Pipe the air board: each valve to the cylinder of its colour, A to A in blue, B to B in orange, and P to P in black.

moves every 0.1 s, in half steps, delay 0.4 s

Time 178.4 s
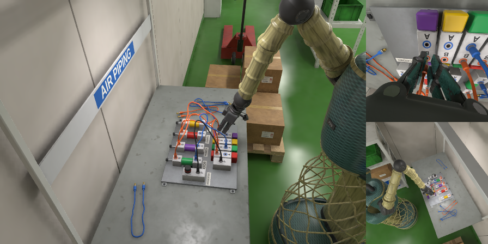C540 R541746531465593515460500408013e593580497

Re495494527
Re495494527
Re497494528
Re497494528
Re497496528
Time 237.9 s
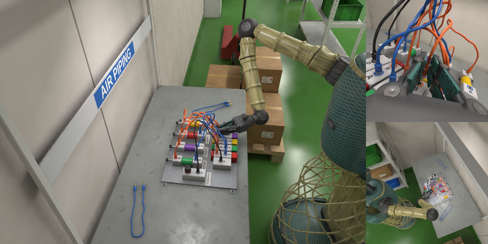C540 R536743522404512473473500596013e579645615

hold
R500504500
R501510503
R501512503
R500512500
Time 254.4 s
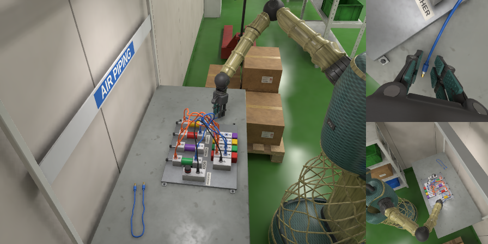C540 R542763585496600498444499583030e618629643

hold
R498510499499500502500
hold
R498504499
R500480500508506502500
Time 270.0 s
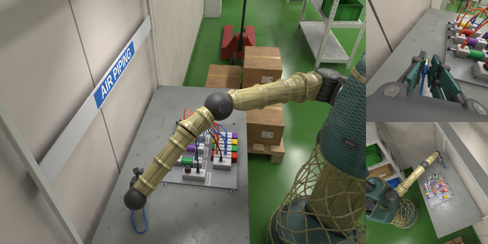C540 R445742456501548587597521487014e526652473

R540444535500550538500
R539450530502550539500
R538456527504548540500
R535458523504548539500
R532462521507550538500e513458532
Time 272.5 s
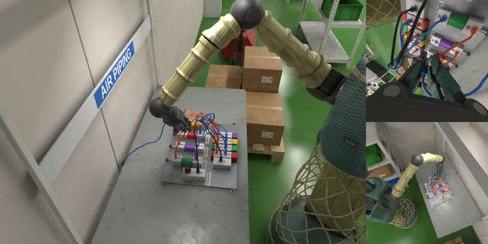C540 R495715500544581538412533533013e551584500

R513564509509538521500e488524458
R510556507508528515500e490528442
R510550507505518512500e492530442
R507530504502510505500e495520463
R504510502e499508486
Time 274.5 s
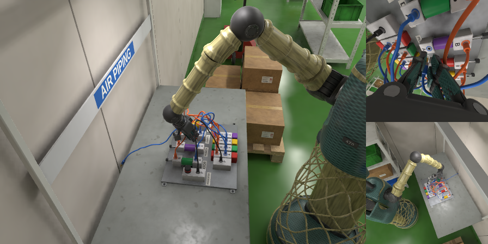C540 R499731505539586532422513562013e551587489

R460418452488452471500e496502507
R464440454493464474500e488514493
R470462462499474477500
R473484470501472473500
R472500472500466466500
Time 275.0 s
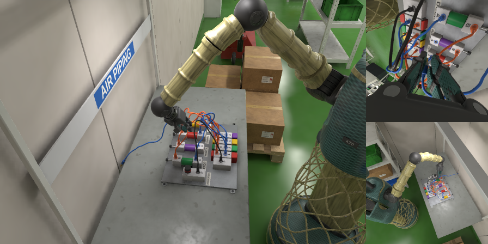C540 R491707495544580541410541517013e553583495

R468518467500462462500
R462532464499458459500
R461542463497456458500e452594459
R460546468496458457500
R460546468496458457500
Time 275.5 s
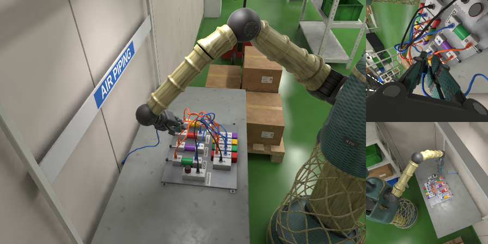C540 R484703487550568553422563493013e547591490

R463544467496456457500
R467544469494456456500
R468542474494458456500e491574443
R468540474491460457500e497568442
R470540471491458457500e502562440
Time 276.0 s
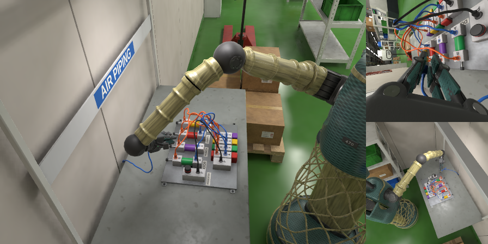C540 R472714478549550571463586466013e535616478

R471540473491458457500e506556446
R470538475492458455500
R468538474490460454500
R467542473489460456500
R466542471489460456500
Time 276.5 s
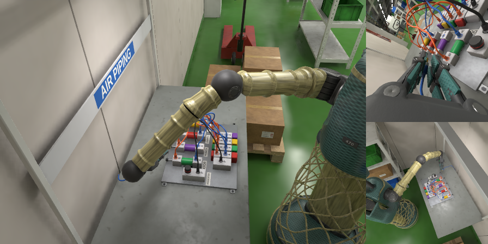C540 R462726469535536586523586455013e533639461

R465544468489460453500
R460548465489460453500
R456550463490460454500
R457554466489460453500
R460554470488460455500
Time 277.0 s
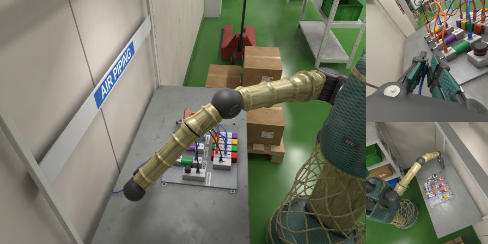C540 R452737461517534593572560465013e533654455

R467550476488462458500
R476548481491466461500
R487546486492472468500
R494544490494480477500
R498538495496488486500
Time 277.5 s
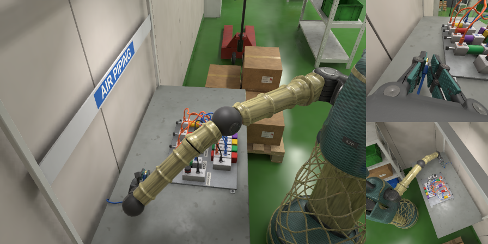C540 R441751453500540592598520492013e533671452

R501530498497494494517
R502514501
R502504501
hold
R500498500
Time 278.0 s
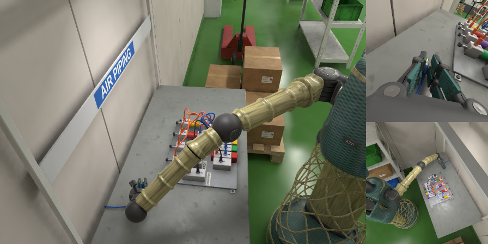C540 R439762451493545589600500508018e534678452

R499490502
R501478503
R502466501
R501460498e496458507
R501472498e497472505
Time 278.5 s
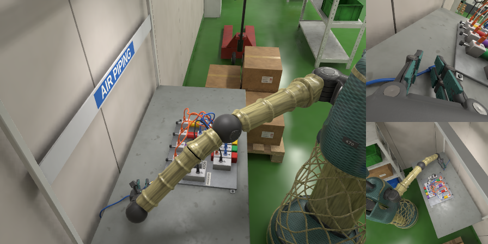C540 R439762451493545589600500508030e534678452

R501490498e499494502
Re500504500
R499500502
hold
R503498499
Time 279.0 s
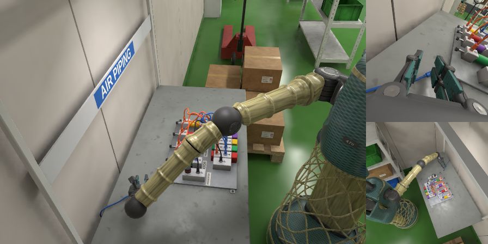C540 R439755451493545589600500508030e533670453

hold
R502500496
hold
hold
R502498501
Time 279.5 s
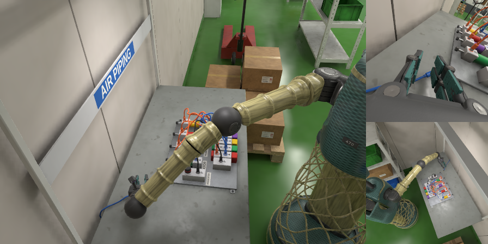C540 R439755451493545589600500508030e533670453

hold
hold
hold
hold
hold
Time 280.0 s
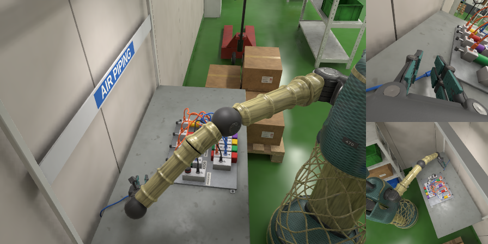C540 R439755451493545589600500508030e533670453

hold
hold
hold
hold
hold
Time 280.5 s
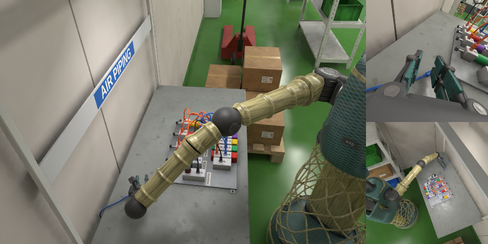C540 R439755451493545589600500508030e533670453

hold
hold
hold
hold
hold
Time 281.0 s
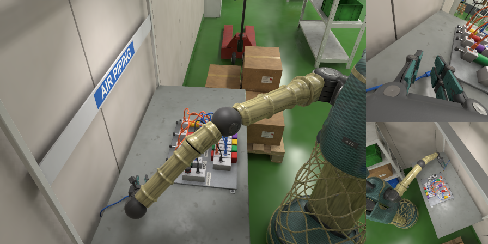C540 R439755451493545589600500508030e533670453

hold
hold
hold
hold
hold
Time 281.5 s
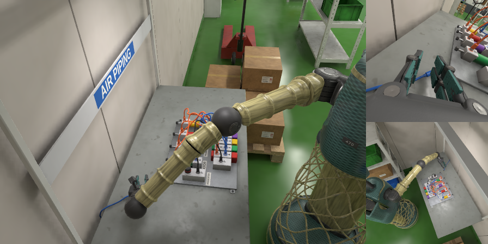C540 R439755451493545589600500508030e533670453

hold
hold
hold
hold
hold
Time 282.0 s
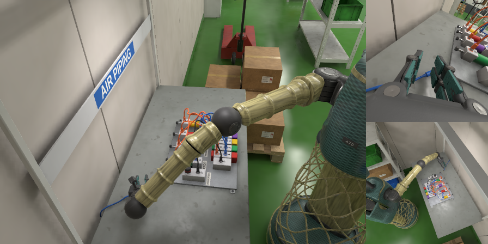C540 R439755451493545589600500508030e533670453

hold
hold
hold
hold
hold
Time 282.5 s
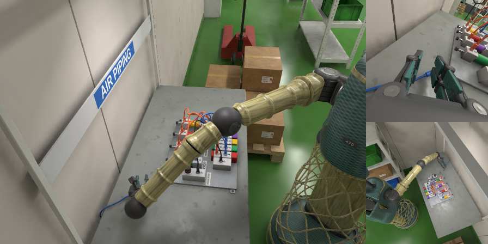C540 R439755451493545589600500508030e533670453

hold
hold
hold
hold
hold
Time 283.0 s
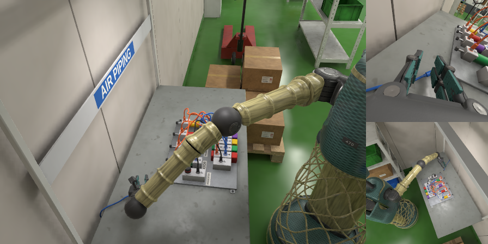C540 R439755451493545589600500508030e533670453

hold
hold
hold
hold
hold
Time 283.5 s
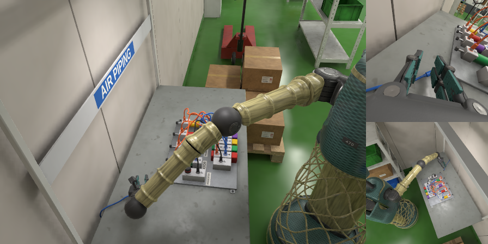C540 R439755451493545589600500508030e533670453

R501470498496500500500
R501442498487500500500
R500428500473500499500
R503430499461500497500e486376565
R501426498453500495500e486372590
R502428496449500493500
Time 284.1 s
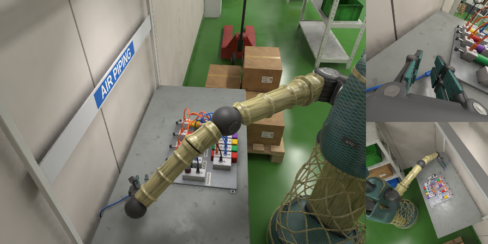C540 R439751451493547588600500508030e533661455

R502440496454502496500
R502456496463502496500
R499478497479500498500
R499492502
hold
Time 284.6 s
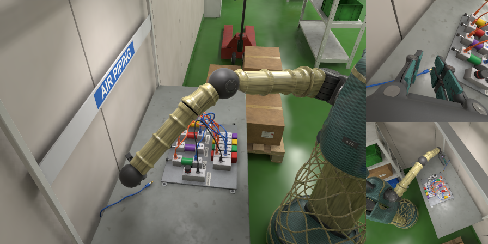C540 R439732451494578563600501508030e530630477

hold
R508474511502500501500
R515452526505500503500
R531444557504500505500
R549452583505500503500e523418576
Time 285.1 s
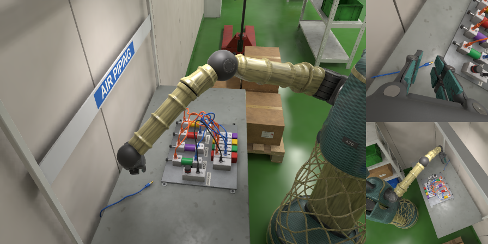C540 R439728450495585552600501508030e530626482

R558458601504500502500e526418591
R559466606e530424593
R560468609e533432596
R563468608501502498500e535440600
R565468609500502496500e539448602
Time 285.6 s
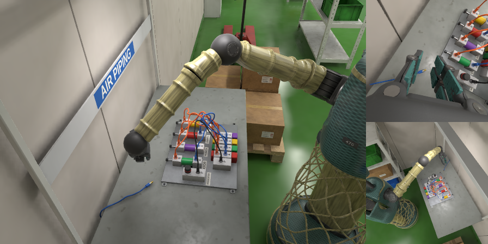C540 R446717462493583555600503508030e534611493

R562470610e542454604
R562470610497502496500e547458608
R565470607496504495500e554462612
R572470604494504494500e562466614
R577470598492502494500e573454588
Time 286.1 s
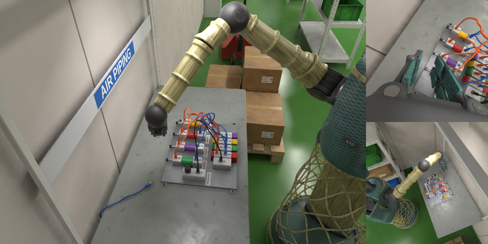C540 R464708495493583555600503508030e547590526

R583470591491500495500e590426534
R587470587489502494500e601410493
R589468579487502495500e603412477
R590468573486502497500e602420466
R584472567484502496500e593426431
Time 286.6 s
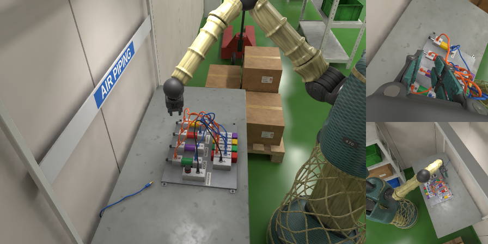C540 R483701524496587549600500507030e567576551

R572478561480500496500e581434407
R563482552477500497500e567448409
R552484539475500500500e550466431
R538486527474498502500e533480454
R519492512e515490476
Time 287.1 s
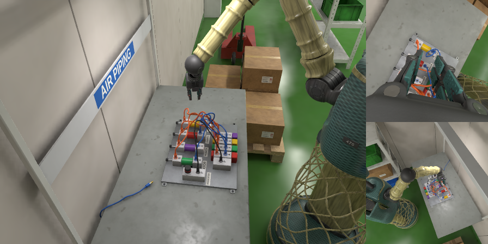C540 R506694542499593537600498507030e589558542

Re502498492
R496500498
hold
hold
R504500502
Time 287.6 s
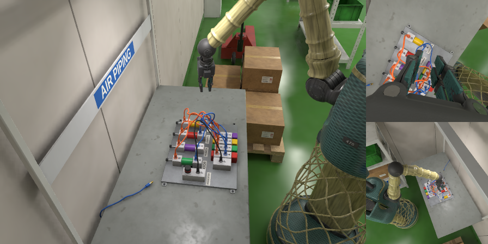C540 R518691552498599516600500508030e602549527

B500500505
B500500517
B500500532
R499498493500500500500 B500500546
B500500557
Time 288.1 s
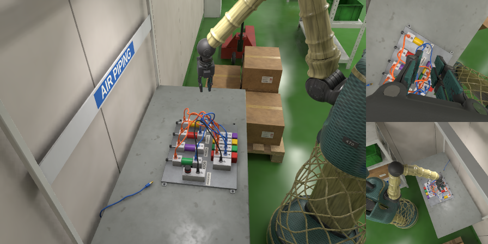C540 R518691552499599517600500508030e601549527

R500498496 B500500565
B500500569
R502498496 B500500568
B500500564
B500500556
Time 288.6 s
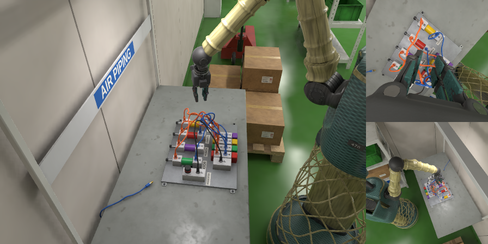C540 R508691521496599516597500524030e594549508

R501500503 B500500545
B500500531
R502500505 B500500515
B505500504
R500498504 B515500499
